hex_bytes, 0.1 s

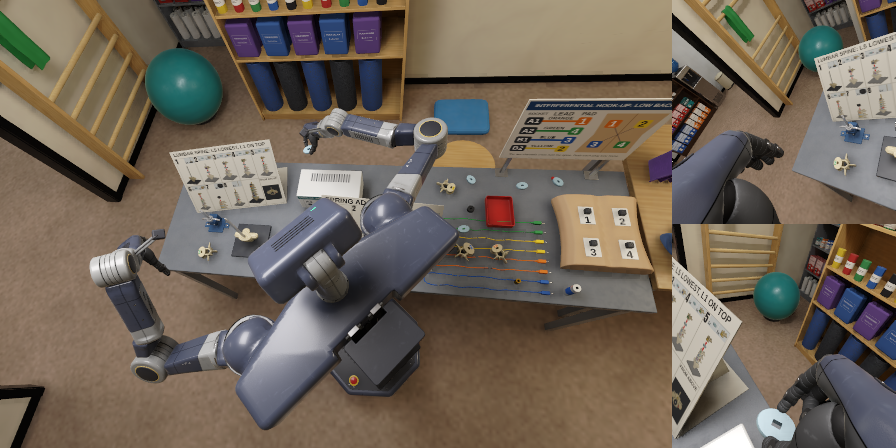R -246 1039 779, -32 93 -18, -49 0 87, 16, tips 16 24 125, 15 65 126, 7 44 65, -10 42 58, -22 41 52. L -616 821 287, 0 100 0, 68 0 -73, 96, tips 15 12 123, 21 -106 124, 4 -106 125, -13 -107 122, -28 -104 102. Base. Camera 1305, -12 91 40, 99 14 0

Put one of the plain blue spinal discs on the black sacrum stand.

90C7A27DB7DC7F083FFDE800800800800800800800800800800800800800800800800800800800800800000800800800800800800800800800800800800800800800800800800
